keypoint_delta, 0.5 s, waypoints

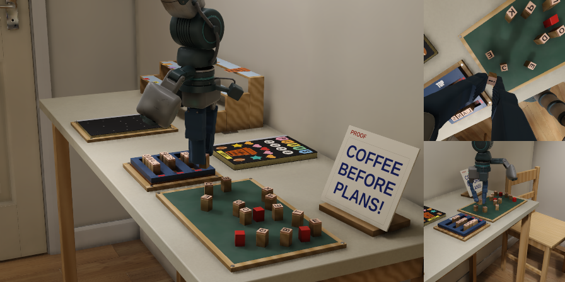R -25 431 1279, 1 100 0, -40 0 -91, 15. Camera 502, 0 30 95, 100 0 0

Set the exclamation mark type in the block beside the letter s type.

R393503625511501485488501516
